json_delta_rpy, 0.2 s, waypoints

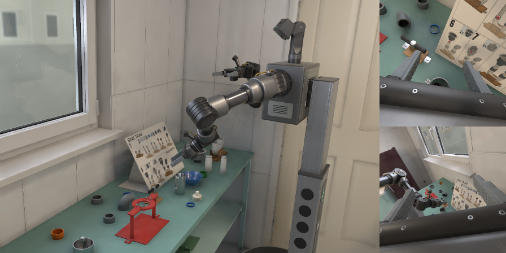R 445 -16 561, 35 94 -7, 93 -35 -9, 110. L 468 422 171, 66 41 -63, 50 -86 -4, 80. Camera -394 1822 779, 47 -84 -25, -87 -50 5

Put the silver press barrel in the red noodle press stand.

{"right": {"position": {"x": 0.6, "y": -0.4, "z": 0.3}}, "left": {"position": {"x": -52.1, "y": -39.6, "z": -36.6}, "rotation": {"roll": -3.9, "pitch": 2.8, "yaw": 3.5}}}
